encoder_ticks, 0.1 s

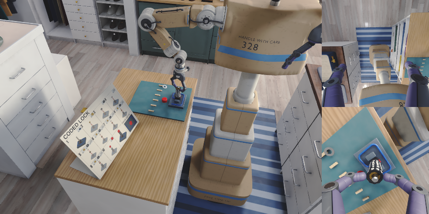R joints 5 88 -99 134 5 -46 35, 12 -399 116, 0 0 -100, 62 78 0, 32, tips 0 -26 130, 0 23 131. L joints 155 -14 -146 65 -43 85 -97, 396 82 616, 1 0 -100, 0 -100 0, 126, tips 0 75 146, 0 -74 147. Torso joints 737. Base. Camera 1119 -258 1062, -69 -16 -70, -22 98 -1
2106,3050,923,3573,2108,1525,2447,32,0,-26,130,0,23,131,3812,1890,388,2787,1555,3012,944,126,0,75,146,0,-74,147,737,0,0,2048

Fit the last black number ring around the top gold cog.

2106,3062,924,3588,2106,1523,2438,40,0,-30,131,0,26,130,3812,1890,388,2787,1555,3011,944,126,0,75,146,0,-74,147,737,0,0,2048
